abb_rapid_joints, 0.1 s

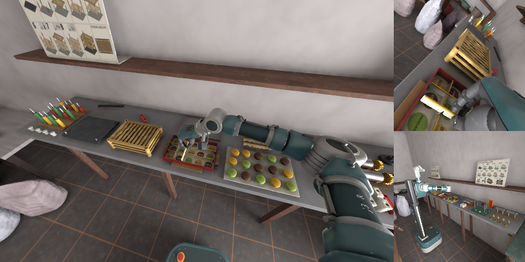R joints 77 26 -87 98 84 -47 -14, 501 116 48, 6 7 -100, 14 99 8, 0, tips 15 41 124, 24 54 125, 6 55 125, -10 42 56, -22 42 51. Torso joints 640. Base. Head 9 46. Camera 134 10 542, 69 10 -72, 15 -99 0
MoveAbsJ [76.6,26.4,-87.1,97.9,83.8,-47.5,-14.1], vmax, fine, tool0;
g_MoveTo 0.0;
Set_thumb [14.7,41.5,124.2];
Set_index [23.9,53.6,125.3];
Set_middle [6.0,54.5,124.8];
Set_ring [-10.5,42.5,55.9];
Set_little [-22.1,42.2,50.9];
Set_torso [639.6];
Set_base [0.0,0.0,0.0];
Set_head [8.5,45.7];

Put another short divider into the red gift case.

MoveAbsJ [75.7,26.3,-87.0,96.9,84.9,-47.3,-15.7], vmax, fine, tool0;
Set_thumb [15.8,51.9,120.7];
Set_index [22.2,47.3,123.2];
Set_middle [5.4,49.4,122.2];
Set_ring [-10.7,42.7,55.8];
Set_little [-21.7,42.2,50.8];
Set_base [-0.1,0.0,0.0];
